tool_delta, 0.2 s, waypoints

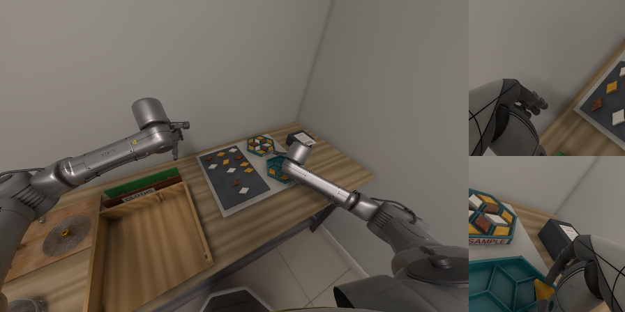R 292 597 581, 6 99 14, 41 -15 90, 12, tips 16 31 122, 18 70 124, 7 47 73, -11 44 65. L -230 419 491, 0 100 0, 18 0 -98, 104, tips 9 10 133, 25 -112 135, 6 -113 135, -11 -113 131. Camera 658, 0 69 72, 100 0 0

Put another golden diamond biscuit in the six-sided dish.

R488520509497496515488t501504499i500496498m500500501r500500500 L500500500
